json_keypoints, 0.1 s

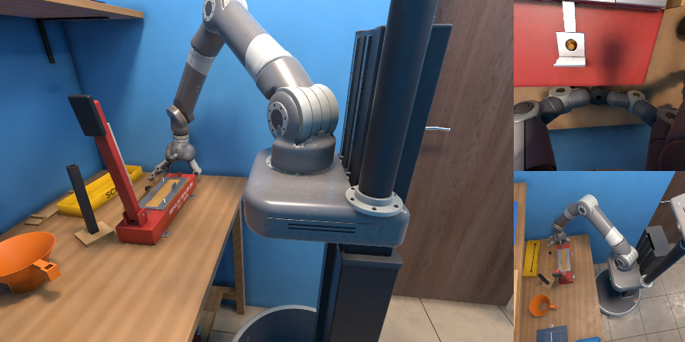R 520 -377 7, 13 0 -99, 99 -2 13, 19, tips 0 -23 157, 30 115 165, 0 19 159, -30 115 165. Base. Camera 85 561 511, 11 -90 -43, -99 -12 -1
{"arm": {"points": [504.6, -377.1, 126.1, 500.2, -377.0, 4.6, 539.1, -377.6, 9.6], "thumb": [0.0, -23.1, 157.1], "index": [30.3, 114.9, 164.7], "middle": [0.0, 19.4, 159.4], "ring": [-30.3, 114.7, 164.9]}, "base": [0.0, 0.0, 0.000]}

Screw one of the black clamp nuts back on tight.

{"arm": {"points": [504.6, -377.1, 126.2, 507.7, -377.2, 5.7, 531.7, -377.5, 8.7], "thumb": [0.0, -17.1, 155.1], "index": [30.3, 106.9, 169.7], "middle": [0.0, 10.4, 156.4], "ring": [-30.3, 106.7, 169.9]}}
